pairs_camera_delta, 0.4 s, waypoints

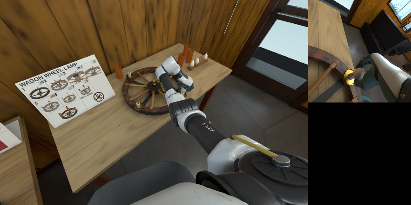R 197 -86 826, 2 64 77, 100 2 -4, 31, tips 12 21 124, 25 67 126, 6 67 126, -10 43 56, -22 42 51. Base. Camera 1503, 0 -62 -78

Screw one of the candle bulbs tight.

position x=+0 y=+0 z=-1 rotation rx=-0.6 ry=-24.1 rz=-28.6 grip=+8 thumb thumb_x=+3 thumb_y=-1 thumb_z=+0 index index_x=-1 index_y=+6 index_z=+0 middle middle_x=+0 middle_y=+6 middle_z=+0 ring ring_x=+0 ring_y=-2 ring_z=+8 little little_x=+0 little_y=-2 little_z=+5 | base forward=+0 left=+0 turn_left=+0.0
